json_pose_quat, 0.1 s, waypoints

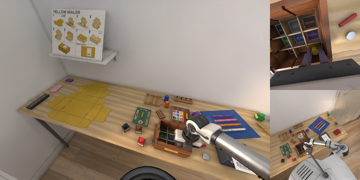R 537 -149 59, 0 0 -100, 1 -100 0, 23. Base. Camera 250 25 656, 72 22 -65, 30 -96 0
{"arm": {"position": [0.537, -0.149, 0.059], "rotation": [0.000, 1.000, 0.004, -0.001], "gripper": 0.023}, "base": [0.000, 0.000, 0.000]}

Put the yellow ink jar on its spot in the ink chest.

{"arm": {"position": [0.537, -0.149, 0.058], "rotation": [0.001, 1.000, -0.001, 0.000], "gripper": 0.027}, "base": [0.000, 0.000, -0.001]}
